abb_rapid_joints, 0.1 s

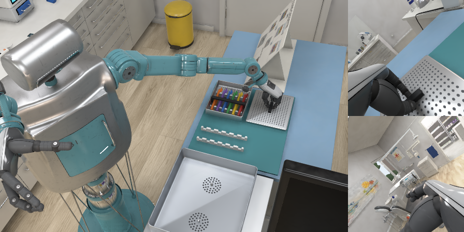R joints 125 38 -66 109 -131 95 -27, 509 -152 706, 83 55 -10, 54 -84 -11, 96, tips 15 -12 123, 21 106 124, 4 106 125. L joints 2 59 25 42 72 -46 -31, 316 777 36, 2 1 -100, -86 -50 -2, 1, tips 15 -34 124, 16 -57 125, 6 -44 70. Torso joints 385. Base. Camera 947 -158 1233, -55 36 -75, 63 77 -9
T_ROB_R: MoveAbsJ [124.7,38.0,-65.6,109.1,-131.3,95.3,-26.6], vmax, fine, tool0;
T_ROB_R: g_MoveTo 96.0;
T_ROB_R: Set_thumb [15.0,-12.0,123.1];
T_ROB_R: Set_index [21.2,105.6,124.3];
T_ROB_R: Set_middle [4.0,106.3,125.3];
T_ROB_L: MoveAbsJ [1.9,59.1,25.4,42.2,72.4,-46.5,-31.2], vmax, fine, tool0;
T_ROB_L: g_MoveTo 0.8;
T_ROB_L: Set_thumb [15.2,-34.5,123.8];
T_ROB_L: Set_index [16.4,-56.9,125.5];
T_ROB_L: Set_middle [6.2,-43.7,69.8];
Set_torso [384.5];
Set_base [0.0,0.0,0.0];

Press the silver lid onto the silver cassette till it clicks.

T_ROB_R: MoveAbsJ [124.7,38.1,-65.6,109.2,-131.3,95.3,-26.6], vmax, fine, tool0;
T_ROB_L: MoveAbsJ [-0.8,59.9,26.9,45.2,72.2,-47.4,-28.8], vmax, fine, tool0;
T_ROB_L: g_MoveTo 0.5;
T_ROB_L: Set_thumb [18.1,-62.0,112.0];
T_ROB_L: Set_index [21.0,-30.3,112.1];
T_ROB_L: Set_middle [6.2,-43.6,67.8];
Set_base [0.2,-0.1,0.0];
